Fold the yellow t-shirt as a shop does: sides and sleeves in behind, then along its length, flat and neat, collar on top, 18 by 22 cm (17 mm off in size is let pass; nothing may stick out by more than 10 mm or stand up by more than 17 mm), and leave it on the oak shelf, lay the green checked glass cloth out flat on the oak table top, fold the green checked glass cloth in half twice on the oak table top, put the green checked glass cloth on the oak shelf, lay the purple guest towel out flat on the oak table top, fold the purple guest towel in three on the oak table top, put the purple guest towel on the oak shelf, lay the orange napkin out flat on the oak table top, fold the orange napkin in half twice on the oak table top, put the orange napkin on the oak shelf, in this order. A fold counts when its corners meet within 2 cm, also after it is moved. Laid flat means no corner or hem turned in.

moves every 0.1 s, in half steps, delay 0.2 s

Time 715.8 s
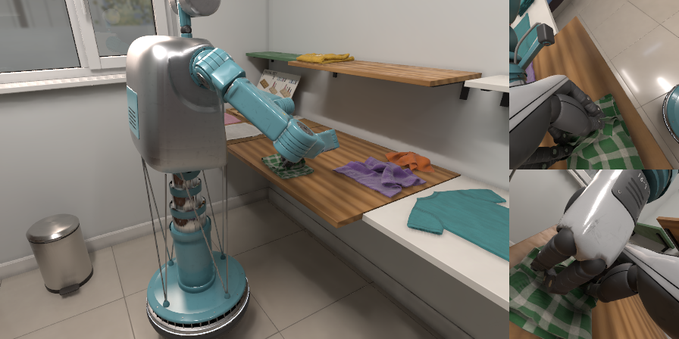C524 R540625554485591540469457585000t516544624i522553626m504546624e523572457 L524625540479594526440467573000t514461624i521453625m503451626e477563602

R506500494494500499500t499480502i499514499m501517502 L502500492497500498500t501517501i499483500m501488500
R504502493495500497500t500492501i500507500m500508501 L504500493497500498500t500507501i500493500m501495500
R502502492497500498500t500499500i500501500 L504500493497500498500i500499500
R505500491496500500500m500499500 L502502492497500498500t500499500
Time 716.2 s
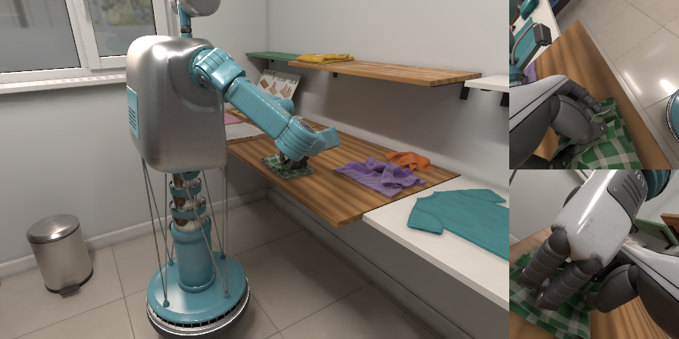C524 R541625552487592536469462587024t515527624i521567625m504566625e524570456 L525626539481595523439470573024t515473624i521433625m504434625e476563602

R505500491494500499500m500499500 L502502492i500502500
L502500497499500497500t500499500i500501500
hold
hold
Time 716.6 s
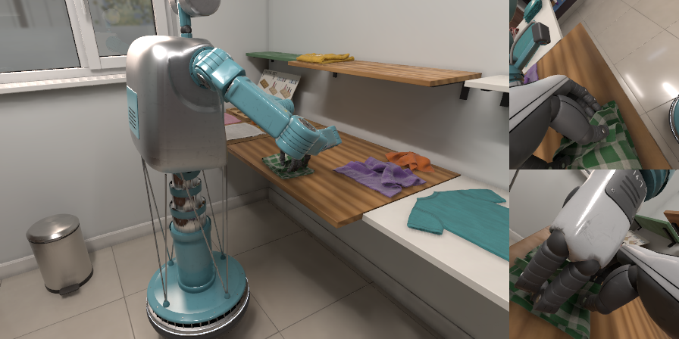C524 R542626550488594533468465588027t515526624i521568625m504568626e524569456 L526626537482596521439472574027t515474624i521432625m505432625e476564601

hold
R502500497498500499500 L502500497498500499500
R504500493497500498500 L504500493497500498500
R509500484492500498500 L509498484492500493500
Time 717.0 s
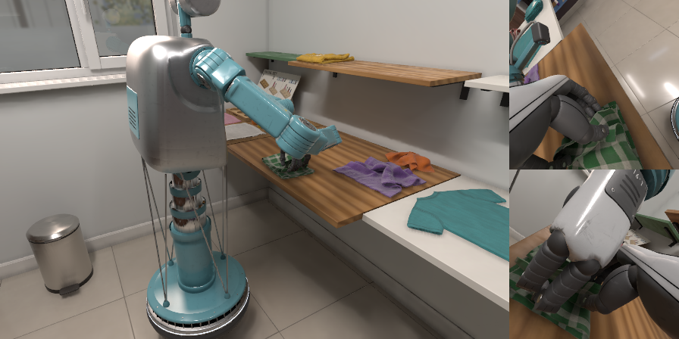C524 R542626550488594532468466588026t515526624i521568625m504568625e525569456 L526626537483596521438473574026t515474624i521433625m505432625e476564601

R515500474489500496500 L513498477487500490500
R521498468487500495500 L513496473485500487500
R522494466485500494500 L516494472481500485500
R521488468482500495500 L517488475481500485500
